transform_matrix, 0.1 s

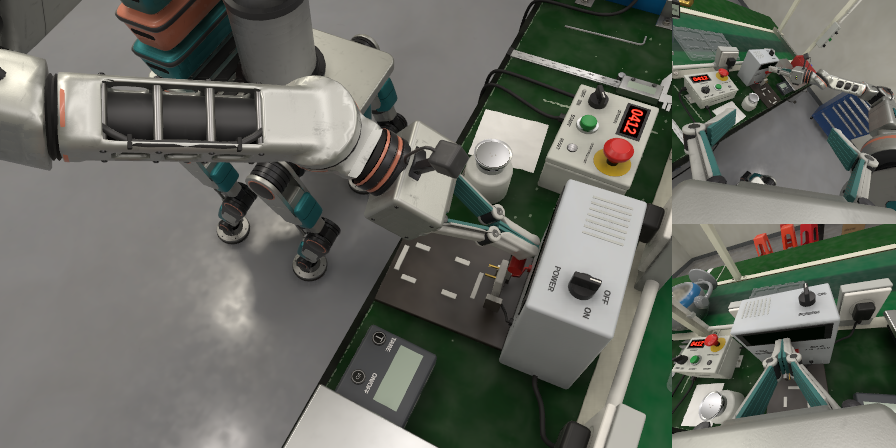R 649 -394 149, 79 22 -57, 22 -97 -7, 0. L 405 -13 353, 29 -84 -46, -75 -50 44, 144. Camera 667 -760 731, -31 43 -85, 87 49 -7
right matrix: 0.571 0.217 0.792 0.649 0.066 -0.974 0.219 -0.394 0.818 -0.073 -0.570 0.149; gripper: 0.000
left matrix: 0.598 -0.748 0.287 0.405 -0.221 -0.498 -0.838 -0.013 0.770 0.438 -0.464 0.353; gripper: 0.144

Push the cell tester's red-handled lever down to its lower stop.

right matrix: 0.580 0.216 0.785 0.636 0.065 -0.973 0.220 -0.396 0.812 -0.076 -0.579 0.146
left matrix: 0.598 -0.748 0.286 0.405 -0.222 -0.498 -0.838 -0.014 0.770 0.438 -0.464 0.353
